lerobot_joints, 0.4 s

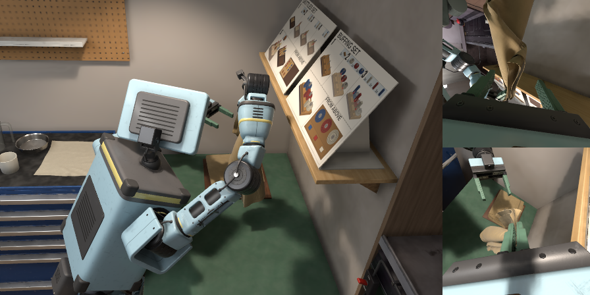R joints 157 14 -69 58 -64 90 -52, 517 -7 560, 28 61 -74, 85 21 49, 5. L joints 125 65 -67 119 126 -30 156, 486 133 434, 39 -92 -8, 92 38 12, 85. Torso joints 377. Base. Camera -190 -1099 1241, 40 73 -56, 89 -45 4
{"right_j1.pos": 157.3, "right_j2.pos": 14.5, "right_j3.pos": -69.4, "right_j4.pos": 57.8, "right_j5.pos": -63.5, "right_j6.pos": 90.5, "right_j7.pos": -51.5, "right_grip.pos": 4, "left_j1.pos": 125.4, "left_j2.pos": 65.2, "left_j3.pos": -66.5, "left_j4.pos": 118.7, "left_j5.pos": 126.3, "left_j6.pos": -29.6, "left_j7.pos": 155.5, "left_grip.pos": 77, "t1.pos": 376.8, "forward.pos": 0.0, "left.pos": 0.0, "turn_left.pos": 0.0}

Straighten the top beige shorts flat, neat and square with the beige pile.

{"right_j1.pos": 157.4, "right_j2.pos": 14.5, "right_j3.pos": -69.4, "right_j4.pos": 57.7, "right_j5.pos": -63.5, "right_j6.pos": 90.5, "right_j7.pos": -51.7, "right_grip.pos": 0, "left_j1.pos": 125.4, "left_j2.pos": 65.2, "left_j3.pos": -66.5, "left_j4.pos": 118.6, "left_j5.pos": 126.3, "left_j6.pos": -29.7, "left_j7.pos": 155.6, "left_grip.pos": 77, "t1.pos": 376.8, "forward.pos": 0.0, "left.pos": -0.1, "turn_left.pos": 0.0}
